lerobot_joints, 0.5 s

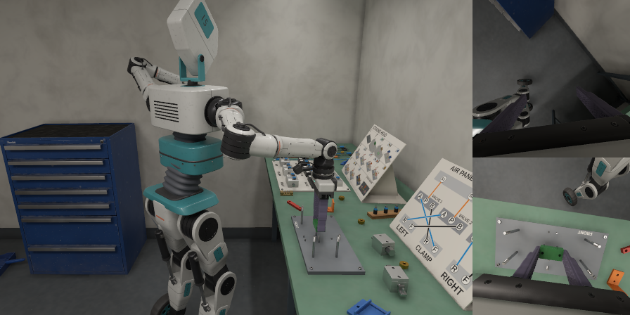R joints 96 133 -108 115 -99 80 -151, 128 -583 73, 0 1 -100, 72 69 0, 57. L joints -10 122 4 123 -66 68 -48, 345 369 210, 0 0 -100, 98 17 0, 128. Torso joints 391. Base. Camera -748 -1087 602, 67 69 -29, 71 -70 -2
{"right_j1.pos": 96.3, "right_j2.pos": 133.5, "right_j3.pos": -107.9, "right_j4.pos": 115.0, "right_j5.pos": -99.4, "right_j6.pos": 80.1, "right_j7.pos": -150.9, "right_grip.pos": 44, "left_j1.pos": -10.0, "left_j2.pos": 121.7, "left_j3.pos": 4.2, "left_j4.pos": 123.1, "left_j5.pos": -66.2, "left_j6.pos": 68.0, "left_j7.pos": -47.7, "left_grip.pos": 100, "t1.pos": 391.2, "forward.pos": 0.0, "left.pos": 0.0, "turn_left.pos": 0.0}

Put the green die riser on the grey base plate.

{"right_j1.pos": 96.2, "right_j2.pos": 133.4, "right_j3.pos": -111.4, "right_j4.pos": 114.1, "right_j5.pos": -100.8, "right_j6.pos": 76.7, "right_j7.pos": -151.5, "right_grip.pos": 36, "left_j1.pos": -9.9, "left_j2.pos": 121.7, "left_j3.pos": 4.1, "left_j4.pos": 123.1, "left_j5.pos": -66.3, "left_j6.pos": 68.1, "left_j7.pos": -47.7, "left_grip.pos": 100, "t1.pos": 391.3, "forward.pos": 0.1, "left.pos": 0.0, "turn_left.pos": 0.0}
